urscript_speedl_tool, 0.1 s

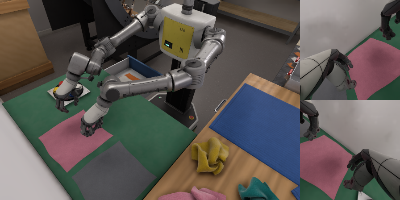R -360 689 604, -1 100 -2, -65 -2 -76, 40, tips 14 23 134, 26 79 135, 7 79 135, -11 43 71. L -216 688 475, -1 100 -1, 70 2 71, 40, tips 14 -23 134, 26 -79 135, 7 -78 135, -11 -43 71. Base. Camera 1593, 4 71 70, 100 -6 0

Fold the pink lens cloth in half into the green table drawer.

speedl(in_tool([0.000, 0.000, 0.000, 0.00, 0.00, 0.00]), a=5) # right
rq_move(156) # right
set_thumb([0.000, 0.000, 0.000]) # right
set_index([0.000, 0.000, 0.000]) # right
set_middle([0.000, 0.000, 0.000]) # right
set_ring([0.000, 0.000, 0.000]) # right
speedl(in_tool([0.000, 0.000, 0.000, 0.00, 0.00, 0.00]), a=5) # left
rq_move(156) # left
set_thumb([0.000, 0.000, 0.000]) # left
set_index([0.000, 0.000, 0.000]) # left
set_middle([0.000, 0.000, 0.000]) # left
set_ring([0.000, 0.000, 0.000]) # left
set_base([0.122, 0.029, 0.01])
